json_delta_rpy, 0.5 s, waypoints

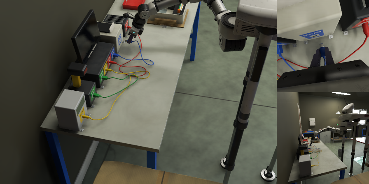R 824 -216 50, 40 3 -92, 5 -100 -1, 16. Base. Camera 203 1445 1314, 24 -68 -69, -95 -31 -2

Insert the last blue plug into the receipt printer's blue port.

{"arm": {"position": {"x": 7.4, "y": 9.4, "z": 2.0}, "rotation": {"roll": -0.3, "pitch": -1.6, "yaw": -0.2}, "grip": 0.08}, "base": {"forward": -0.2, "left": -0.4, "turn_left": 0.0}}
